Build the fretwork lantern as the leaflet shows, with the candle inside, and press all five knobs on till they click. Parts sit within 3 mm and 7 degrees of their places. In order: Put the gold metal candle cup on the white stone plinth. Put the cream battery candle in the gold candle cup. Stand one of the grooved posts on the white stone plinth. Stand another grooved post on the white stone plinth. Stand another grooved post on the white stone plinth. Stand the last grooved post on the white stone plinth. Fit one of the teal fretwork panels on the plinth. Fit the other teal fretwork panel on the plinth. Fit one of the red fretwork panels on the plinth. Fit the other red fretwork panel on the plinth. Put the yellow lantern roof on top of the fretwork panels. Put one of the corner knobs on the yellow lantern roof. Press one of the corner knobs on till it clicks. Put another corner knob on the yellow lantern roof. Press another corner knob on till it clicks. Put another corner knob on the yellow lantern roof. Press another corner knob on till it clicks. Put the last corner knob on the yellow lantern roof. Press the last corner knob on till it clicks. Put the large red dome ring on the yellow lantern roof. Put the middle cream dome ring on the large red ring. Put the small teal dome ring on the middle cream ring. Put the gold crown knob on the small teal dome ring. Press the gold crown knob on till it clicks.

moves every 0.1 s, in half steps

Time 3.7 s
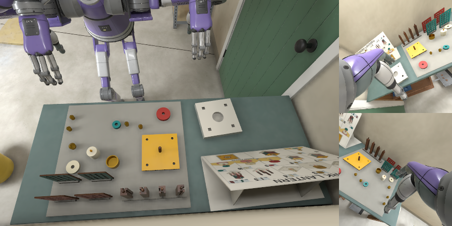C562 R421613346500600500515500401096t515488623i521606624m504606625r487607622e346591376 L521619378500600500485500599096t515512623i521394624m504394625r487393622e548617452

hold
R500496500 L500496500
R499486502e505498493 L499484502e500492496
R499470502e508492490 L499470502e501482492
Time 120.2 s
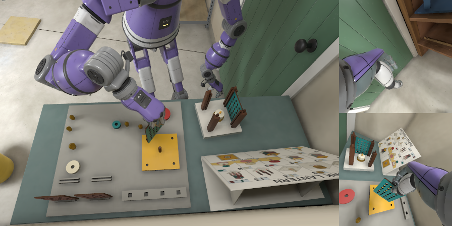C562 R493635315504600496590494457000t516540625i524554625m508552626r490543556e411629349 L579776431492600502403492524040t515481624i521426625m504426625r488425622e580658453

R596472545502462500500
R597470546500462500500
R595472547500462500500
R595472547500462498500i499494498
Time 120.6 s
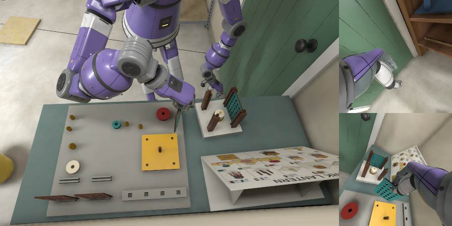C562 R513630325504600497598495483000t516540625i524554625m508552626r490543556e431629338 L579776431492600502403492524040t515481624i521426625m504426625r488425622e580658453

R597472546500462498500
R592472545500462500500
R590476546500464500500
R581482539500468498500
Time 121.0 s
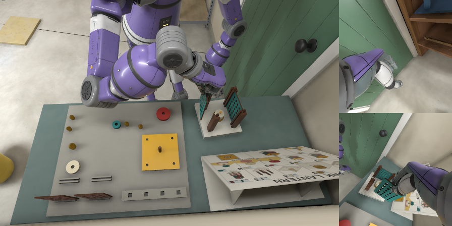C562 R532624334505600499599495510000t516540625i524555625m508552626r490543556e452626331 L579776431492600502403492524040t515481624i521426625m504426625r488425622e580658453

R559494529502480498500
R538502519t500520492m497485491
R520506510500498500500
R509504504
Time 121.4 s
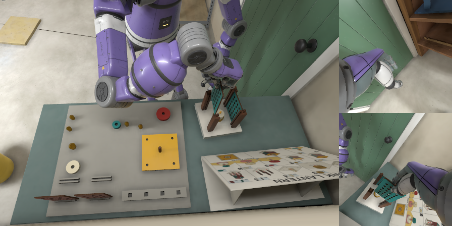C562 R542624339505600500598495520000t516540625i524555625m506552625r490543556e461625331 L579777431492600502403492524040t515481624i521426625m504426625r488425622e580658453

R502502502m499487492
hold
hold
hold
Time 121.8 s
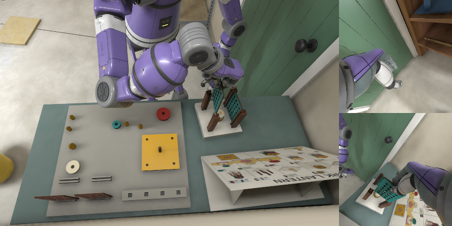C562 R542624339505600499598495520000t516539625i524555625m508552625r490543556e461625331 L579776431492600502403492524040t515481624i521426625m504426625r488425622e580658453

R502500500502492500500t499520492m496486492
R502500498504484501500
R502498498505482503500
R502498498505482503500
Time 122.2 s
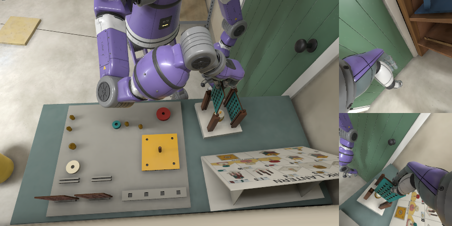C562 R542624339504600502596495528000t516539625i524555625m509552625r490543556e462625331 L579777431492600502403492524040t515481624i521426625m504426625r488425622e580658453

R502498500503488504500m496485491
hold
hold
Rm499487492
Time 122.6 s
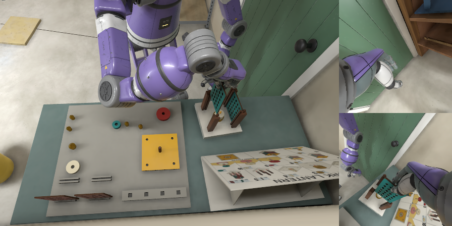C562 R543624339503600504594496533000t515539625i524555625m506552625r490543556e464624331 L579777431492600502403492524040t515481624i521426625m504426625r488425622e580658453

hold
Rm501488493
Rm503490495
R498504502
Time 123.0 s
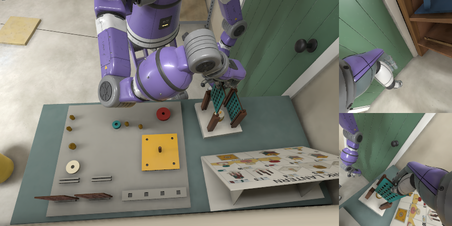C562 R542624339503600504594496533000t516540625i524555625m506551625r490543556e464624331 L579777431492600502403492524040t515481624i521426625m504426625r488425622e580658453

R497506505m498487492
R497508505
R498506502
R500506500
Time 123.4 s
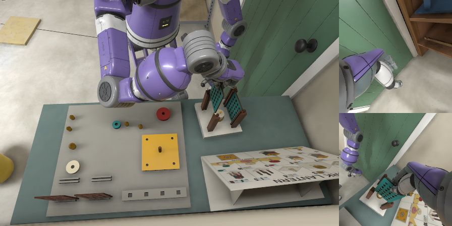C562 R542625340503600504594496533000t517539625i524555625m509551625r490543556e463625331 L579776431492600502403492524040t515481624i521426625m504426625r488425622e580658453

R500506500
R500508500
R500510502t497520492m496486492
R500512502
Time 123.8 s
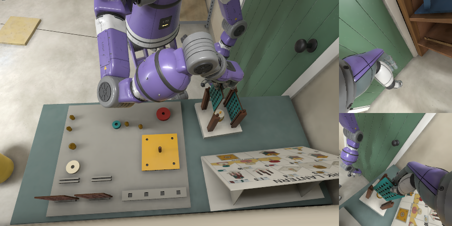C562 R542626340503600504594496533000t517539625i524555625m508551625r490543556e462626331 L579776431492600502403492524040t515481624i521426625m504426625r488425622e580658453

R498498500
Rm498487493
R500498502
hold
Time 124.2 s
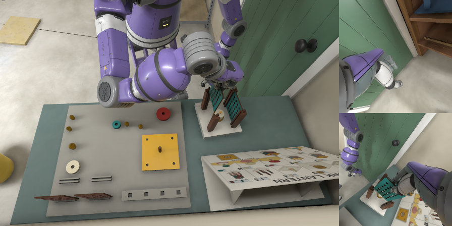C562 R542626340503600504594496533000t516539625i524555625m505551625r490543556e462625331 L578777431492600502403492524040t515481624i521426625m504426625r488425622e580658453

Rt498520492m500489494
hold
R500498500
R500494500
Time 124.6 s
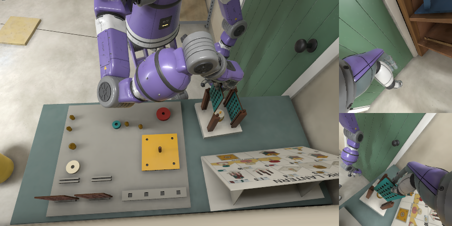C562 R542626340503600504594496533000t515539625i524555625m502551625r490543556e463625331 L579777431492600502403492524040t515481624i521426625m504426625r488425622e580658453

R500492502494496499500t498520492m504491494
R502492502482492499500
R504494501480492500500m502489494
Rt497519492m498487493
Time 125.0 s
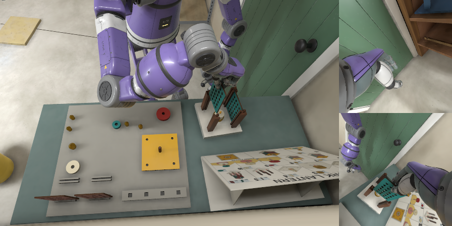C562 R542624340503600494593499537000t515540625i524555625m508552625r490543556e464623330 L579776431492600502403492524040t515481624i521426625m504426625r488425622e580658453

R502498500
hold
hold
hold
R498502500500502500500t498520492m496486492
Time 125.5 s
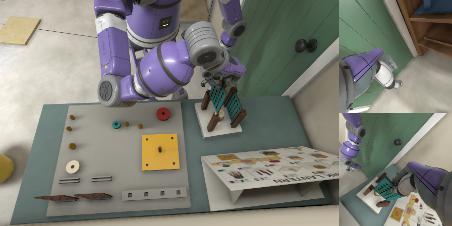C562 R543624339503600493593500537000t515539625i524555625m509552625r490543556e464623330 L579777431492600502403492524040t515481624i521426625m504426625r488425622e580658453

R498504498500510500500
R500506498502512500500
R500506500
R500506500
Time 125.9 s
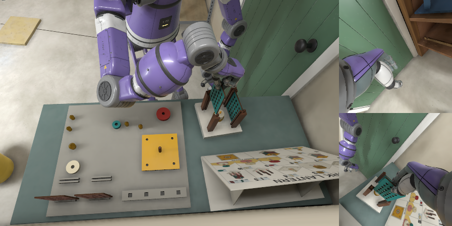C562 R542625339503600494595499532000t515539625i524555625m508551625r490543556e463624330 L579776431492600502403492524040t515481624i521426625m504426625r488425622e580658453

R500506500
R500506500
R500508500
R500510500
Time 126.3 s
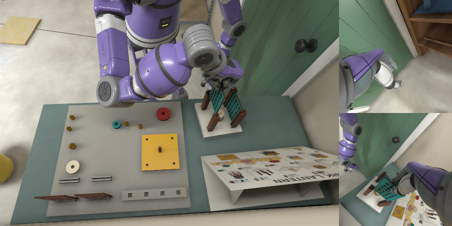C562 R542626339503600494595499532000t515539625i524555625m508551625r490543556e462625331 L579776431492600502403492524040t515481624i521426625m504426625r488425622e580658453

R500510500
R500506500
hold
hold
hold
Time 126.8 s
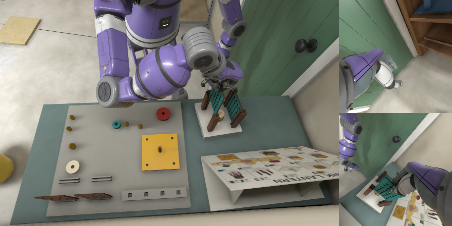C562 R542628339503600494595499532000t515539625i524555625m508551625r490543556e462626331 L579776431492600502403492524040t515481624i521426625m504426625r488425622e580658453

R500514500
R500530500
R500544502
R500550500498498500500
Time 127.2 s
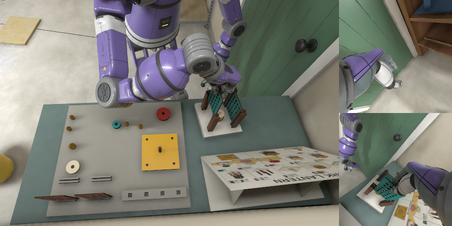C562 R542633339503600494595499532000t515539625i524555625m508551625r490543556e460629333 L579777431492600502403492524040t515481624i521426625m504426625r488425622e580658453

R500558500
R500562500
R500560500
R500554500
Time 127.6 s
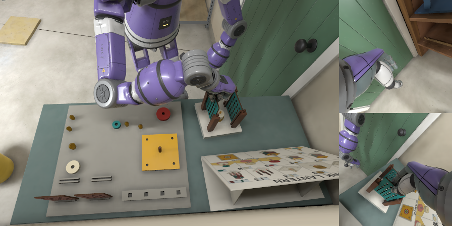C562 R542646339502600493594500533000t515539625i524555625m508551625r490543556e456635336 L579777431492600502403492524040t515481624i521426625m504426625r488425622e580658453

R500546500500498500500
R500538500t499520492
R500528500500500500500
R500520500
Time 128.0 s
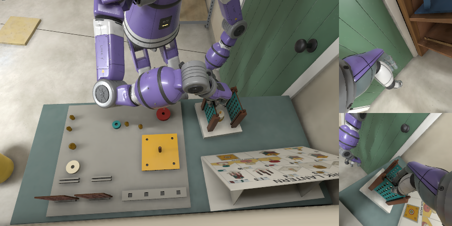C562 R542654339502600493594500533000t515539625i524555625m508551625r490543556e454638339 L579776431492600502403492524040t515481624i521426625m504426625r488425622e580658453

R500510500
hold
hold
Rt499516494i499495498m497490494
Rt500505498i500498499m499497498
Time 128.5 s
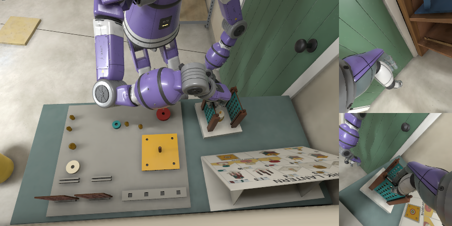C562 R542655339502600493594500533000t515539625i524555625m507551625r490543556e454639339 L579776431492600502403492524040t515481624i521426625m504426625r488425622e580658453

Rt500499500i500501500m501500500
Rt500499500i500501500m502501500
Rt500499500i500502500m501502500
Rt500498500i500503500m500502500
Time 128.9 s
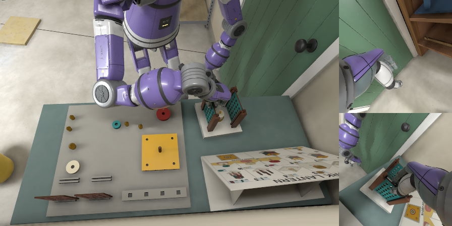C562 R542655339502600493594500533004t516536625i524557625m508554625r490543556e454639339 L579777431492600502403492524040t515481624i521426625m504426625r488425622e580658453

Rt500495500i500506500m500507500r500499501
Rt499494499i500506500m499509500r500499505
Rr500497506
Ri499501500r500498507
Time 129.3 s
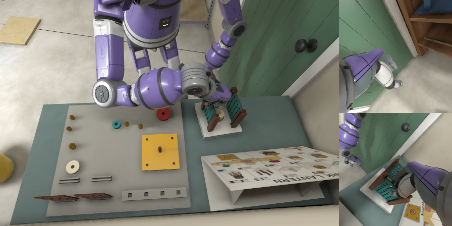C562 R542655339502600493594500533017t515531624i524563625m507563625r490541561e454639339 L579777431492600502403492524040t515481624i521426625m504426625r488425622e580658453

R500496500m499501500r500499505
R500474500
R498452498500502500500
R483448485504510497500r500500501
